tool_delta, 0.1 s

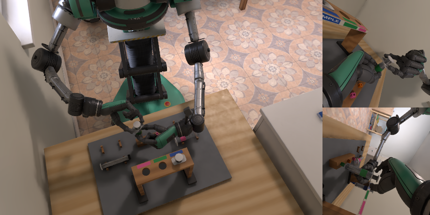R -119 828 429, 69 39 -61, 66 1 75, 25, tips 15 19 125, 15 75 125, 6 44 74, -10 40 66, -21 39 60. L -108 879 427, -92 14 37, 37 2 93, 7, tips 15 -33 124, 15 -67 125, 6 -44 66, -10 -41 59, -20 -38 54. Base. Camera 1000, -3 85 52, 100 3 0

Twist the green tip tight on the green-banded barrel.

R501500501500499500492t500506500i500496500m500500500r500500500l500500500 L500500500500500500493t502483494i503517495m500500500r500500500l501500500 B500500500
